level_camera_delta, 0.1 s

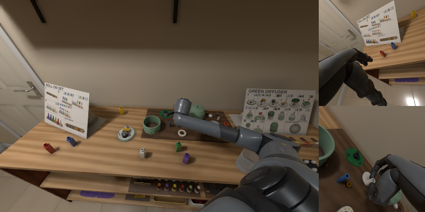R 127 506 532, 20 97 11, -9 -10 99, 1, tips 17 33 107, 25 57 108, 6 45 64, -13 42 57. L -548 321 72, -1 100 -1, 43 0 -90, 96, tips 17 13 122, 29 -106 123, 6 -107 125, -18 -107 121. Base. Head -25 38. Camera 612, 0 62 79, 100 0 0

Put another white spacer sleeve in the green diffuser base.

R451495489500500500499t501504498i500497498m500500499r500501499 L500500500 B500500500 E501500
